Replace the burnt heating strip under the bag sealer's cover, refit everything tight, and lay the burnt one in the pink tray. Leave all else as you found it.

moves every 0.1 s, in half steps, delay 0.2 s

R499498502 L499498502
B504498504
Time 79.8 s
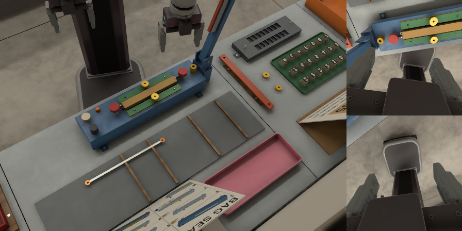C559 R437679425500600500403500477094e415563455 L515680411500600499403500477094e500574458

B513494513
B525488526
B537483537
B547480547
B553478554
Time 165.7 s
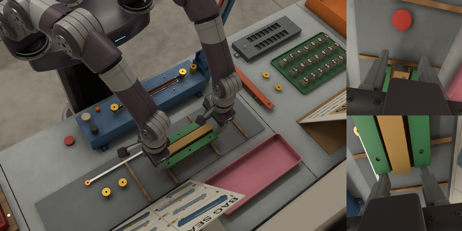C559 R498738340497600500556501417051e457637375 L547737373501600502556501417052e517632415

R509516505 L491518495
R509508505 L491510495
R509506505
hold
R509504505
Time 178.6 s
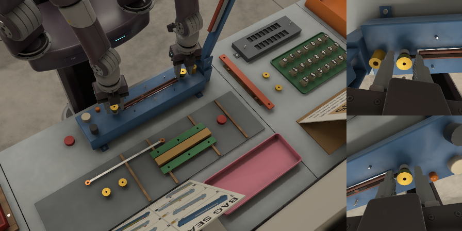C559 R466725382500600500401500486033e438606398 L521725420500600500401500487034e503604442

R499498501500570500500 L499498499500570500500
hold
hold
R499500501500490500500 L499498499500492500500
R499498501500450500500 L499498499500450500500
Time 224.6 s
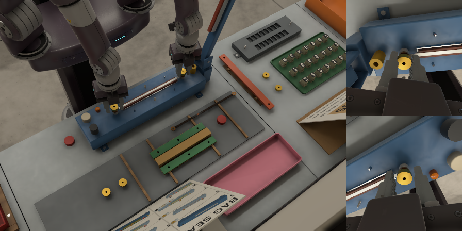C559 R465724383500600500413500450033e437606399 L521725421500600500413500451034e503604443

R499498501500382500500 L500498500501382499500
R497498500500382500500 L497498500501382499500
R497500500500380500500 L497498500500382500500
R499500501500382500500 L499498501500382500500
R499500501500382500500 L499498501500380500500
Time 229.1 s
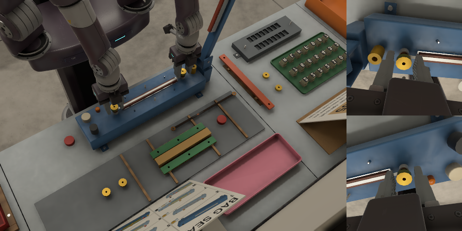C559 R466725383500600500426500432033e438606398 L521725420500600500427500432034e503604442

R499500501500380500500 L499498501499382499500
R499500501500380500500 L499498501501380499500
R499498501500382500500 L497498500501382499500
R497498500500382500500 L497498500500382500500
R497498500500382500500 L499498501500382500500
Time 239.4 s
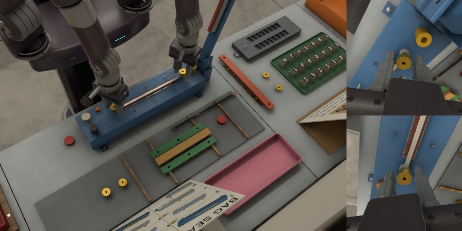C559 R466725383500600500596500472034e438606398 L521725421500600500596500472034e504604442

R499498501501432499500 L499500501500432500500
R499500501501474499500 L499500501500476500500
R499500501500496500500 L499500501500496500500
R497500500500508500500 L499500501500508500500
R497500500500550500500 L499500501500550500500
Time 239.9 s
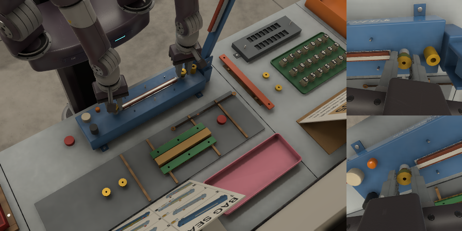C559 R466725383500600500593500536024e438606398 L521725420500600500594500535023e504604442

R497500500500596500500 L499500501500594500500
R497500500500616500500 L499500501500616500500
R497500500500620500500 L499500501499620501500
R497500500499620501500 L499500501499620501500
R497500500499618501500 L499500501499620501500
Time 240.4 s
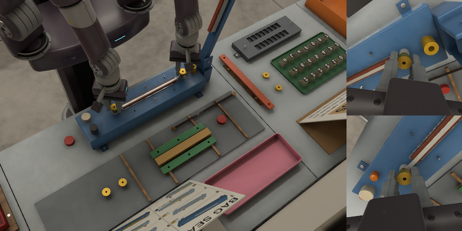C559 R466725383500600500595500468024e438606398 L521725420501600500595499467023e504604442

R497500500499618501500 L499500501500620500500
R497500500500618500500 L499500501500618500500
R497500500500620500500 L499500501499620501500
R497500500499618501500 L499500501499620501500
R497500500499618501500 L499500501500618500500
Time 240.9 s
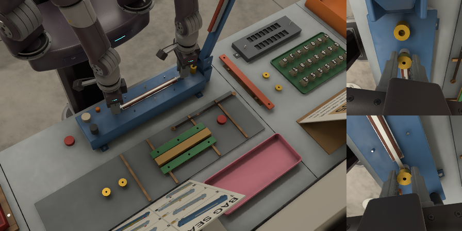C559 R466725383500600500513500401024e438606398 L521725421500600500513500401023e504604442

R497500500499620501500 L499500501500620500500
R497500500499618501500 L499500501499620501500
R497500500499618501500 L497500500499620501500
R497500500499618501500 L497500500499618501500
R497500500499618501500 L497500500499618501500
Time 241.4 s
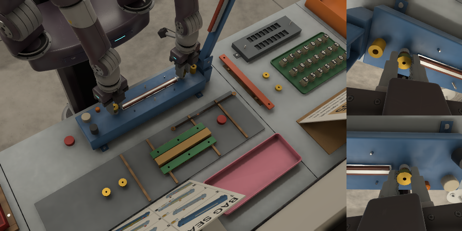C559 R466725383500600500417500445024e438606398 L521725421500600500416500445023e504604442

R497500500499620501500 L497500500499618501500
R497500500499610501500 L497500500500610503500
R497500500499570501500 L497500500501568501500
L497498500501524501500
hold
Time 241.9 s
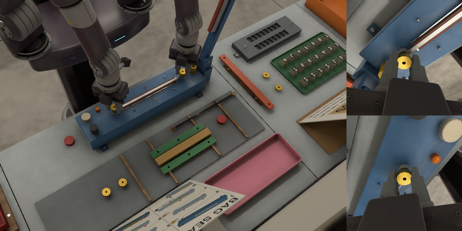C559 R466725383500600500410500544024e438606398 L521725421500600500410500544023e504604442

hold
R497500500500450500510 L497498500500450500511
R497500500500402500500 L497498500500400500500
R499498501500382500500 L497498500501382501500
R499498501500382500500 L499500501501382501500
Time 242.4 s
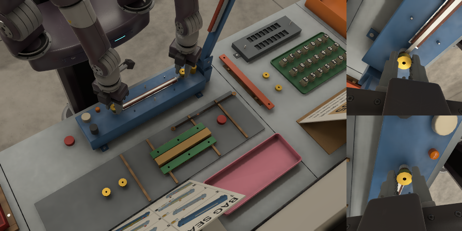C559 R466725383500600500403500525034e438606398 L521725421500600500403500525034e503604442

R499498501500382500500 L499500501500382500500
R499498501500382500500 L497498500501382499500
R499498501500382500500 L497498500501382499500
R497498500500380500500 L499498501501380499500
R497500500500380500500 L499498501500380500500
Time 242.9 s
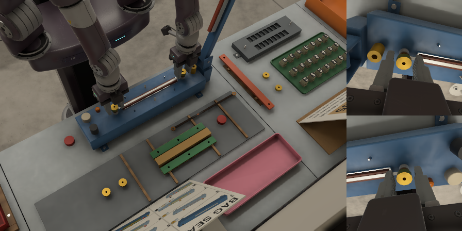C559 R466725383500600500434500425034e438606398 L521725420500600500434500425034e504604442

R499500501500382500500 L499498501499380499500
R499498501500382500500 L499498501500382497500
R499498501500382500500 L499498501501382499500
R499498501500380500500 L497498500500380500500
R499498501500380500500 L497498500500382500500
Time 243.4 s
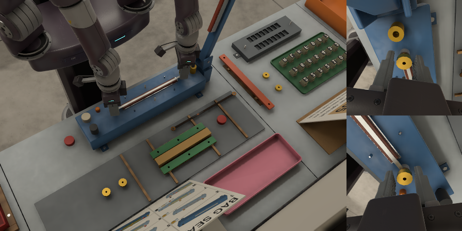C559 R466725383500600500538500408034e438606398 L521725421500600500538500408034e504604442

R499498501500382500500 L499500501501382499500
R497500500501382499500 L499500501501382499500
R497500500501382499500 L499498501500382497500
R499498501500390500466 L499498501500390497466
R499498501499432499500 L499498501500432500500
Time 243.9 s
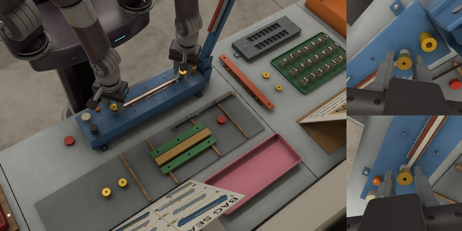C559 R465725383500600501600500494034e438606398 L521725421500600500600500494034e504604442

R499498501499476499500 L499498501500476500500
R499498501500496500500 L497498500500496500500
hold
hold
hold
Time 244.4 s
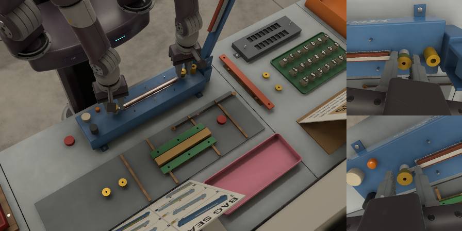C559 R466725383500600500594500535025e438606398 L521725421500600500593500536023e504604442

hold
R499500499500508500500 L499498501500508500500
R499500499500550500500 L499498501500550500500
R499500499500594500500 L497498500500594500500
R499500499499614499500 L497498500499614501500
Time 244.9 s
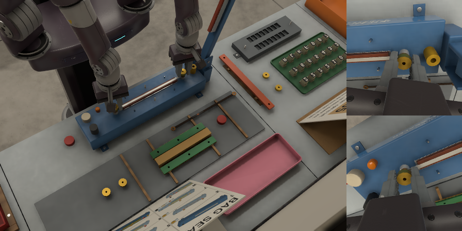C559 R466725383500600500598500521024e438606398 L521725421500600500598500520023e504604442

R497500500499620499500 L497498500499620501500
R497500500499620499500 L497498500499618501500
R497500500500620500500 L497498500499618501500
R497500500500620500500 L497498500500620503500
R497500500499618501500 L497498500500618503500
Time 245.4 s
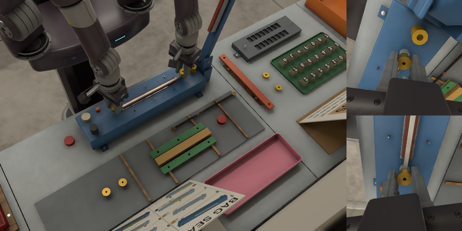C559 R466725383500600500563500422024e438606398 L521725421501600500563499422023e504604442

R497500500499618501500 L497498500499618501500
R497500500499618501500 L497498500500620500500
R497500500500618500500 L497498500500618500500
R496500502497620500500 L497498500499618501500
R496500502499620501500 L497498500499618501500
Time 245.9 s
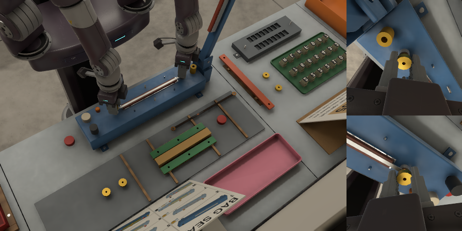C559 R466725383500600500459500409024e438606398 L521725421500600500458500409023e504604442

R496500502500620500500 L497498500499620501500
R496500502500618500500 L497498500499620501500
R496500502499618501500 L497498500499618501500
R497500503499620501500 L497498500499618501500
R497500503499610501500 L497498500500610503500
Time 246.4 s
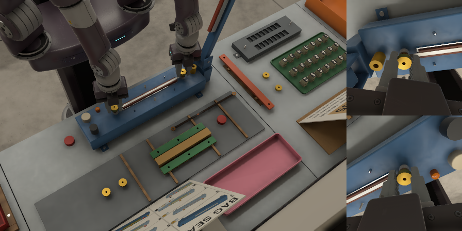C559 R466725382500600500400500497024e438606398 L521725421500600500400500497023e504604442

R497500503500568500500 L497498500500570503500
R499500501500526500500
hold
hold
R499500501500450500510 L497498500500450500511
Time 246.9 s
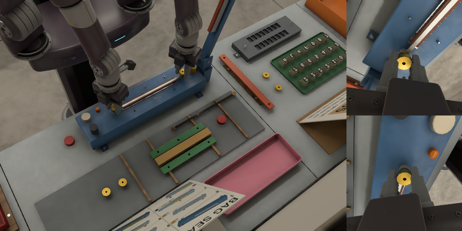C559 R466725382500600500413500549024e438606398 L521725421500600500413500548023e504604442

R499500501500400500500 L497498500500400500500
R499498501500382500500 L497498500500382500500
R499498501500382500500 L499498501500382500500
R499498501500382500500 L497498503500382500500
R499498501500380500500 L497498503500380500500
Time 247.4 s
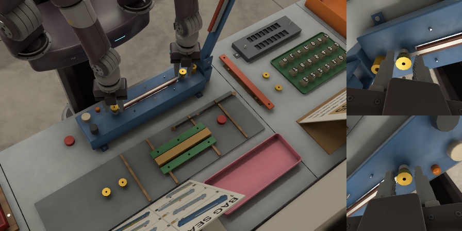C559 R466725383500600500404500471034e438606398 L521725420500600500404500471034e504604442

R497498500500382500500 L499498501500382500500
R497500500500382500500 L499498501500382500500
R499500501500380500500 L497500500501382499500
R499498501500380500500 L497500500501382499500
R499498501500382500500 L499498501500380500500
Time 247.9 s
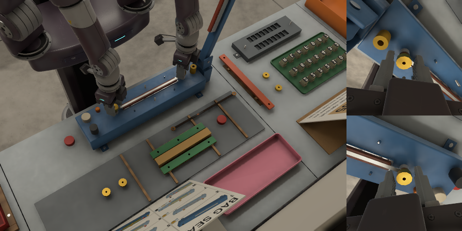C559 R466725383500600500484500401034e438606398 L521725421500600500484500401034e504604442

R499498501500382500500 L499498501499380499500
R499498501500380500500 L499498501501380499500
R497498500500382500500 L499498501501382499500
R497500500500380500500 L499498501501380499500
R499500501500380500500 L497498500501382499500
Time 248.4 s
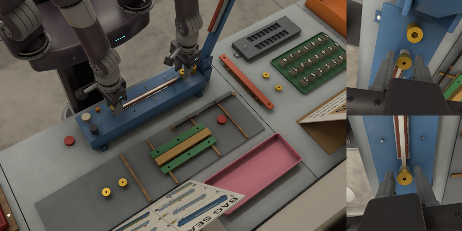C559 R466725383500600500581500442034e438606398 L521725421500600500582500442034e504604442

R499498501500382500500 L497498500500382497500
R499498501500390500466 L499498501499390499466
R499498501500430500500 L499498501500430500500
hold
L499498501500496500500
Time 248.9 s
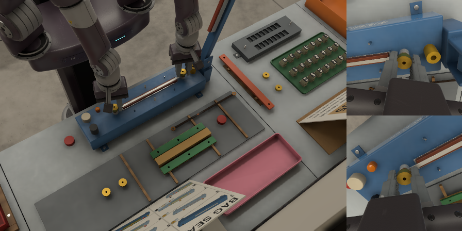C559 R466725383500600500594500534023e438606398 L521725420500600500594500534023e504604442

R499498501500508500500 L499498501500508500500
R499498501500548500500 L499498501500550500500
R497498500499594499500 L499498501500594500500
R497498500499614499500 L499498501499614501500
R497498500500618500500 L499498501499618501500
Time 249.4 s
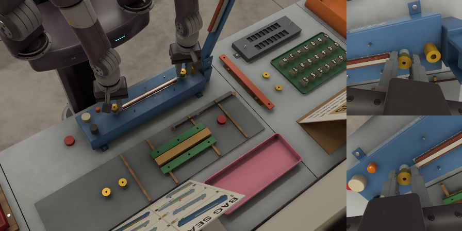C559 R466725383500600500600500500022e438606398 L521725420500600500600500500023e504604442

R497498500500618500500 L499498501499618501500
R497498500499620501500 L499498501499620501500
R497498500499620501500 L499498501499620501500
R497498500499614501500 L499498501499614501500
R497498500499596501500 L499498501500596500500
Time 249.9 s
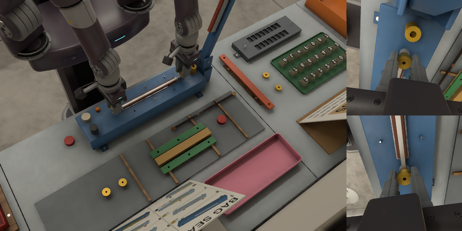C559 R466725383500600500544500410022e438606398 L521725421500600500544499410023e504604442

R497498500499578501500 L499498501500578500500
R497498500499568501500 L499498501500568500500
R497498500500568500500 L499498501500568500500
R497498500500568500500 L499498501500568500500
R497498500500564500500 L499498501500564500500
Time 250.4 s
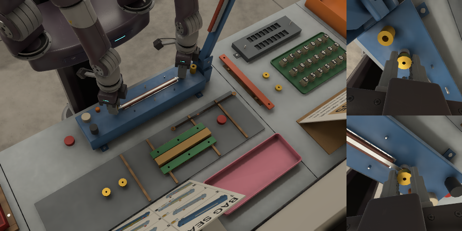C559 R466725383500600500471500404022e438606398 L521725421500600500471500404023e504604442

R497498500500548500500 L499498501500548500500
R497498500500534500500 L499498501500534500500
R497498500500526500500 L497498500500526500500
R499498501500496500500 L499498501500496500500
hold
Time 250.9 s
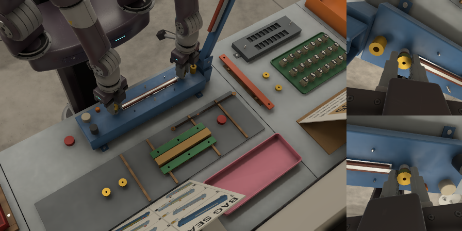C559 R466725383500600500436500423022e438606398 L521725421500600500436500423023e504604442

hold
hold
hold
L497498500500526500500
L497498500500554500500
L499498501500568500500
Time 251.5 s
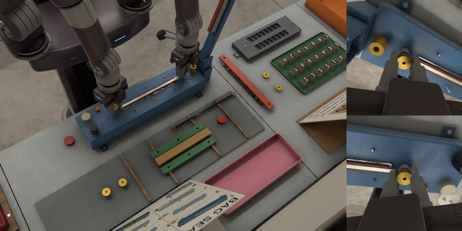C559 R466725383500600500439500420022e438606398 L521725421500600500434500424023e504604442

R499498501500500500500 L499498501500492500500
hold
hold
hold
hold
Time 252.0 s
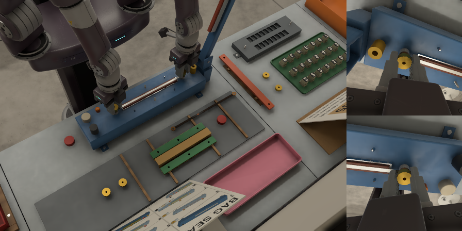C559 R466725383500600500440500420022e438606398 L521725421500600500428500431023e504604442

R499498501500504500500 L499498501500502500500
R499498501500508500500 L499498501500506500500
R499498501500508500500
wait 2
R499498501500504500514 L499498501500502500514
hold
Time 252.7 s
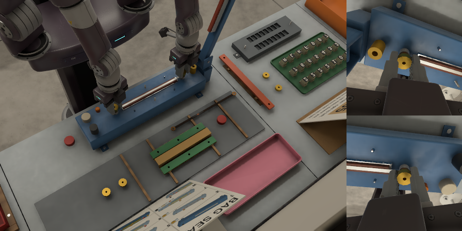C559 R466725383500600500438500422022e438606398 L521725421500600500427500432023e504604442

hold
hold
hold
hold
hold
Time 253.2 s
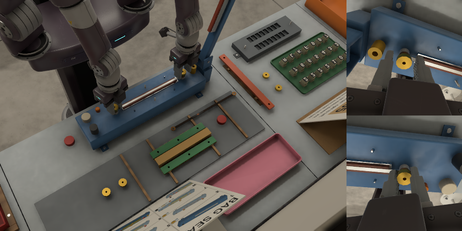C559 R466725383500600501437500422036e438606398 L521725421500600500426500433037e504604442

hold
R497488500 L497488500
R497470500 L497470500
R509460484500484500500 L509458484499484499500
R531460455500458500500 L529460451499452499500
R554480424500438500515 L548478419501430499515
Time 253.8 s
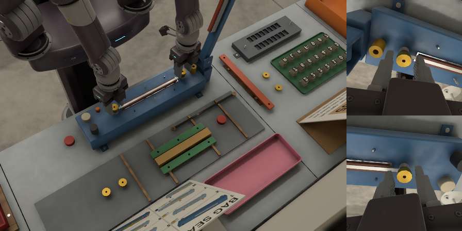C559 R466721382500600500437500422036e436603399 L521721420500600500427500432037e501601444

R567506407500432500500 L559506402503424500500
R571524400500432500500 L564526396500424500500
R571532400499432499500 L564534396499424499500
R568540403497432497500 L561538399499424499500
R565550410499430499500 L557548403499424499500
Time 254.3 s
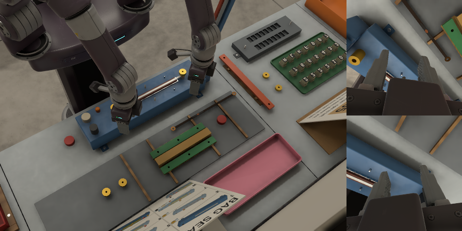C559 R482720360499600501490501400051e445614386 L535721397500600501483501401052e510611430

R552554426499432499500 L547552420497424497500
R539548446498432496500 L533548444498424496500
R520532470498446496500 L519532468498440496500
R507512490497474497500 L505512488497470497500
R500502500
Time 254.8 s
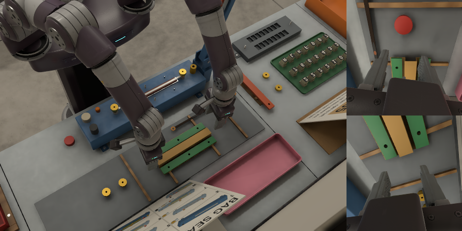C559 R496733340500600501551501414051e454633374 L548733375500600501551501414052e518629417

hold
hold
R500516500 L500518500500502500500
R500532500 L500534500
R499536501 L499536501
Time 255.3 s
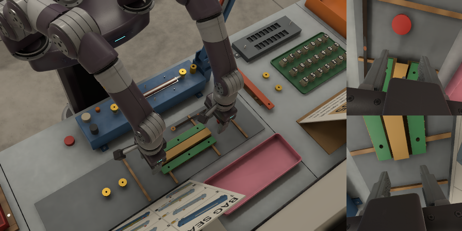C559 R496734339501600500556500417051e455634374 L548734375501600500557500418052e518631416

R497528503 L499528501
R499516501 L499516501
R499510501500500500500 L499508501
hold
hold
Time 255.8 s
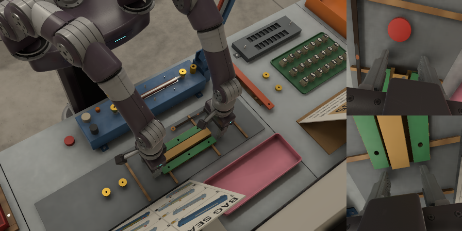C559 R496742339500600500556500417051e456639373 L548742374500600500557500418052e520635415

hold
R497498500
R499498501 L497498500
R504498504 L493498496
R509498508 L488498495
R509498508 L487498493
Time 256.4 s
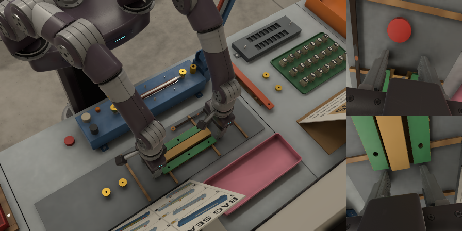C559 R497743339500600500556500417051e457639373 L548742374500600500557500418052e519636414

R507498507 L488498495
R506498505 L490498496
R507498507 L490498496499500501500
hold
hold
